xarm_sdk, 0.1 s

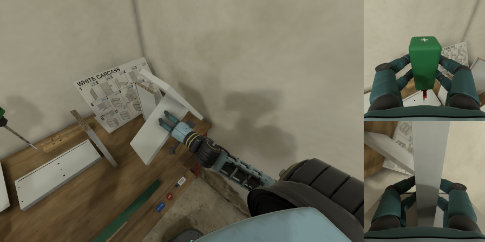R 501 -169 221, 97 24 0, -15 60 79, 10, tips 19 -12 130, 19 15 130, -19 14 130, -19 -13 130. L 577 268 413, 97 -17 -18, -17 -99 0, 34, tips 19 24 130, 19 -26 131, -19 -26 131, -19 25 130. Base. Head -28 46. Camera 126 -39 611, 61 -33 -72, -47 -88 0
right.set_servo_cartesian([501.2, -168.8, 221.2, 90.0, 37.8, 103.7])
right.set_gripper_position(78)
right.move_thumb(18.8, -11.9, 129.7)
right.move_index(18.6, 14.5, 129.9)
right.move_middle(-18.6, 13.6, 130.4)
right.move_ring(-18.6, -12.7, 130.5)
left.set_servo_cartesian([577.0, 268.5, 412.6, 179.7, -79.7, -9.6])
left.set_gripper_position(262)
left.move_thumb(18.6, 24.3, 130.0)
left.move_index(18.6, -26.3, 130.6)
left.move_middle(-18.6, -25.8, 130.6)
left.move_ring(-18.6, 24.8, 130.5)
base.move(0.0, 0.0, 0.0)
head.move(-28.3, 45.9)

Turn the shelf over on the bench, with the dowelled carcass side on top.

right.set_servo_cartesian([492.2, -151.9, 221.0, 89.3, 55.8, 104.2])
right.set_gripper_position(0)
right.move_thumb(18.6, 25.5, 101.2)
right.move_index(18.6, -34.5, 79.9)
right.move_middle(-18.6, -36.3, 77.7)
right.move_ring(-18.6, 36.4, 77.4)
left.set_servo_cartesian([575.9, 268.5, 413.6, 179.8, -79.8, -9.7])
left.set_gripper_position(148)
left.move_thumb(18.7, -14.1, 110.8)
left.move_index(18.6, 29.4, 78.7)
left.move_middle(-18.6, 30.0, 79.7)
left.move_ring(-18.6, -29.6, 86.4)
base.move(-0.1, -0.1, 0.0)
